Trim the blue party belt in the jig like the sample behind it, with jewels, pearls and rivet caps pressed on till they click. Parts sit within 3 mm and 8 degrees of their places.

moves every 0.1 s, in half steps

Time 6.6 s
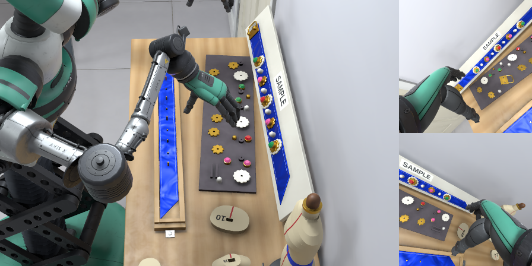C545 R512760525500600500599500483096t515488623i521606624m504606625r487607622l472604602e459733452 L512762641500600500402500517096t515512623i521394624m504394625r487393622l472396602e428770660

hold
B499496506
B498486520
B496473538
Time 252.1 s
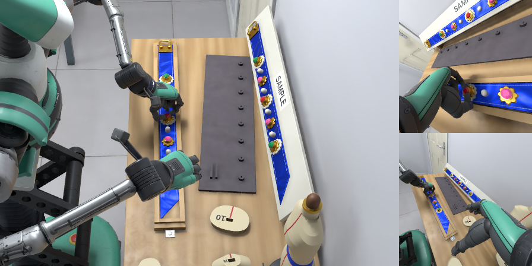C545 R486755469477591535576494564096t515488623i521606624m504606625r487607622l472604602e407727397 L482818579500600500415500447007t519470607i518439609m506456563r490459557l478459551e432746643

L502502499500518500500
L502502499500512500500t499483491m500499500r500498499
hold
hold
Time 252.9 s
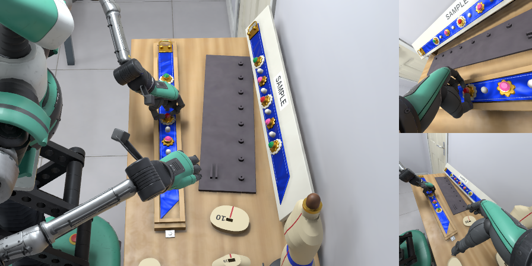C545 R486755469477591535576494564096t515488623i521606624m504606625r487607622l472604602e407727397 L482818579500600500409500459007t519470607i518439609m506455563r490457556l478459551e428744645

L502502499500512500500
L502502499500512500500
hold
hold
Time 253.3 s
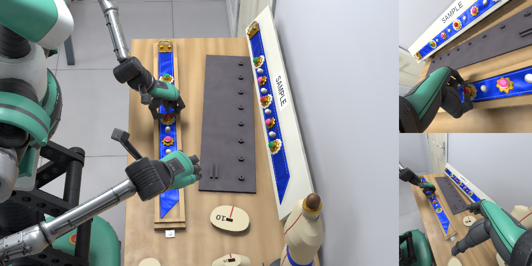C545 R486755469477591535576494564096t515488623i521606624m504606625r487607622l472604602e407727397 L482818579500600500406500466007t519470607i518439609m506455563r490457556l478459551e426743646

Lt499487493i503514492
Lt500495498i501505498
Lt501501500i500499500
Lt500502500
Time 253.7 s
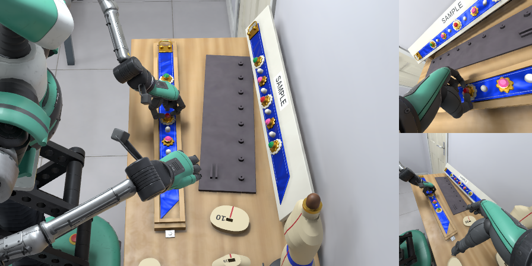C545 R486755469477591535576494564096t515488623i521606624m504606625r487607622l472604602e407727397 L482818579500600500406500466008t518470607i518439609m506455563r490457556l478459551e426743646

Lt500503500i499498500
Lt500503500i499497500
Lt500506500i499493500m500501502r500501501l500501501
Lt499510500i499489499m500501505r500501502l500501504
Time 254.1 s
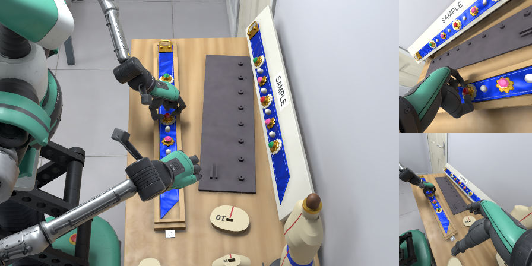C545 R486755469477591535576494564096t515488623i521606624m504606625r487607622l472604602e407727397 L482818579500600500406500466014t518474607i517435609m506455563r490457556l478459551e427743646

Lt498508501i499490499m500500506r500502506l500501503
Lt498503499m500500506r500501504l501501506
Lt499500499m500500506r500503504
Lm500501505r500502503l501501504
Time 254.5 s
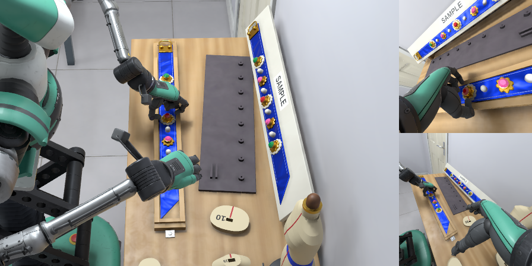C545 R486755469477591535576494564096t515488623i521606624m504606625r487607622l472604602e407727397 L482818579500600500406500466025t516481607i516425608m506456571r490460561l478461557e427743646

Lr500501503
hold
Lr500499502
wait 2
Lr500500501
L498496501
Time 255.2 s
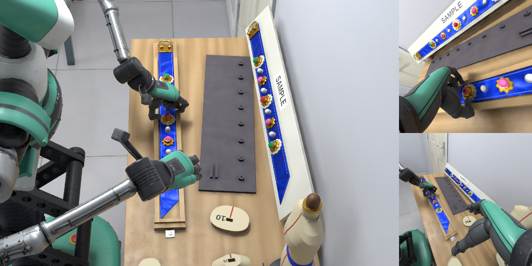C545 R486755469477591535576494564096t515488623i521606624m504606625r487607622l472604602e407727397 L482818579500600500406500466025t517481606i516425608m506456574r490460565l479461559e427743646

L498488501
L500478500
L500468500
L501458502
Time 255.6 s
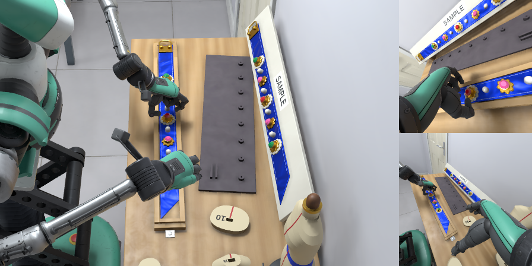C545 R486755469477591535576494564096t515488623i521606624m504606625r487607622l472604602e407727397 L482814579500600500406500466025t517481606i516425608m506456574r490460566l479461559e425742647

L501438502
L501420502
L505414505
L507444504501500502500
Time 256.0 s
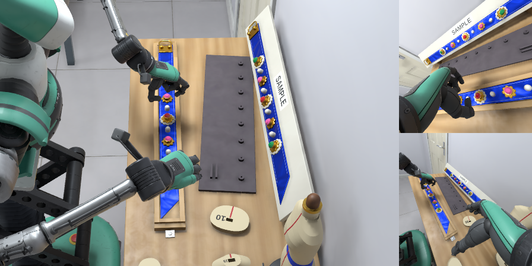C545 R486755469477591535576494564096t515488623i521606624m504606625r487607622l472604602e407727397 L483798580500600500406500466025t517481606i516425608m506456574r490460566l479461559e423737649

hold
hold
L500500500
hold
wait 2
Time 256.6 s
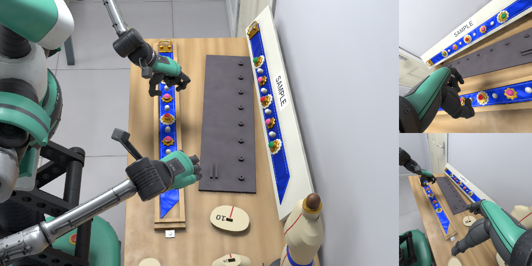C545 R486755469477591535576494564096t515488623i521606624m504606625r487607622l472604602e407727397 L483796580500600500406500466025t517481606i516425608m506456574r490460566l479461559e423737649

L498522499t500496500i500505500
L495544497e506508498
L495554497499500498500t500496500
L495552495t500500499i500502499
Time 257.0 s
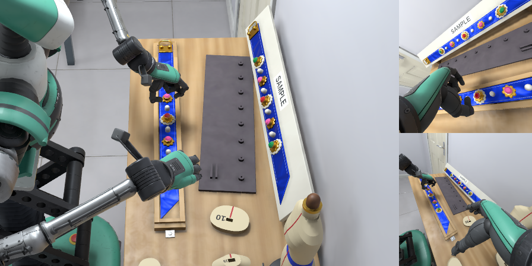C545 R486755469477591535576494564096t515488623i521606624m504606625r487607622l472604602e407727397 L483803579500600500406500466019t517477606i517430608m506456574r490460566l479461559e424738648

L495552497t500495498i501507497m500500498r500499498l500500498
L498550499t500501500i500501500m500500501r500499500l500500501
L500544500t501496500i501504499m500500499r500500499l500500499
L500536500t500501501i499496501m500500501r500500501l500500501
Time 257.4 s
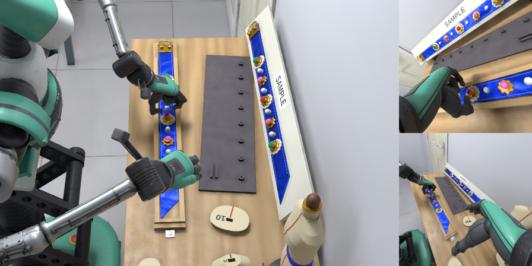C545 R486755469477591535576494564096t515488623i521606624m504606625r487607622l472604602e407727397 L482814579500600500406500466015t517475606i517433607m506457574r490460565l479461559e425743647

L500524500
L500516500m500500501
L500508500
hold
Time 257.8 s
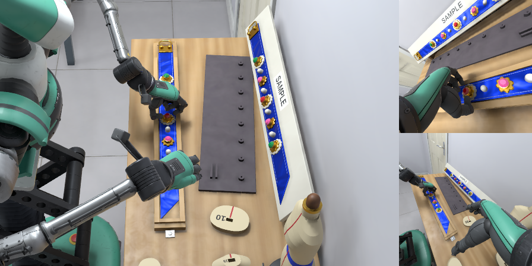C545 R486755469477591535576494564096t515488623i521606624m504606625r487607622l472604602e407727397 L482818579500600500406500466017t517476606i517430607m506456574r490460566l478461559e426744646

hold
Lt500498500i500502500
Lt501495500i501504500
Li501504500
Li501504500
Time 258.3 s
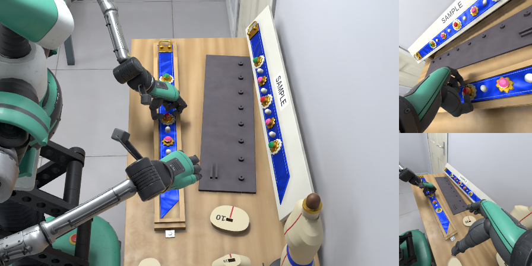C545 R486755469477591535576494564096t515488623i521606624m504606625r487607622l472604602e407727397 L482818579500600500406500466011t517471606i518434607m506456574r490460566l478461559e426744646

Li500504500
Lt500499500i500504500
Lt500498500i500504500
Lt500502500i501504500
Lt500503500i501504500
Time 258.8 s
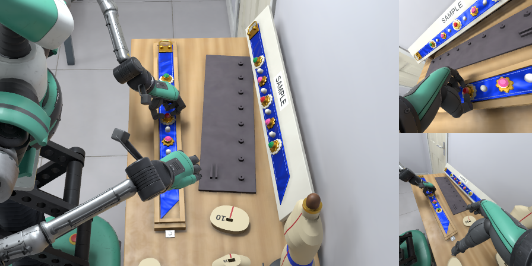C545 R486755469477591535576494564096t515488623i521606624m504606625r487607622l472604602e407727397 L482818579500600500406500466008t517471606i518439608m506456574r490460566l478461559e426744646

Lt500497499i500502499
Lt500495499i500502499m500500498r500500499l501500499
Lt500495499i500502499r500500498l501499498
Lt501495498i501504498m500500497r500500497
Lt501495498i501506497l500499498
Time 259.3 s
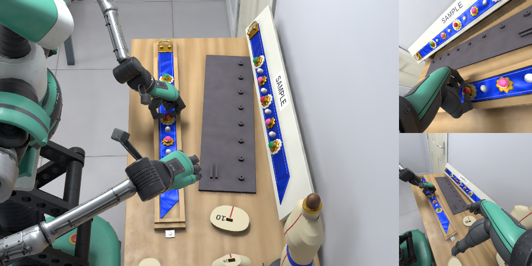C545 R486755469477591535576494564096t515488623i521606624m504606625r487607622l472604602e407727397 L482818579500600500406500466007t518469607i518439608m506456571r490460563l479460557e426744646

Lt501494498m500500498r500499498l500500498
L500502500500494500500i501507497m500500498r500499498
L500502500500488500500t500493497i501508496m500500498
L500502500500484500500e519500493
